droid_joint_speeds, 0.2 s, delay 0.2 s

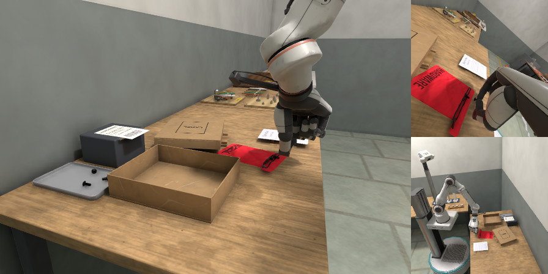R joints -11 26 128 -73 60 131, 481 -76 29, 0 -8 -100, 2 -100 8, 0, tips 25 56 154, 27 76 156, 9 64 89, -14 60 80, -31 59 73. Torso joints 500. Base. Camera 303 551 283, 54 -78 -33, -82 -57 1

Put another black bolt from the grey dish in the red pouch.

[-0.02, 0.25, -0.10, -0.04, -0.07, 0.20, 1.00, 0.000, 0.000, 0.000, 0.000, 0.000, 0.000, 0.000, 0.000, 0.000, 0.000, 0.000, 0.000, 0.000, 0.000, 0.000, 0.001, 0.000, 0.000, 0.00]
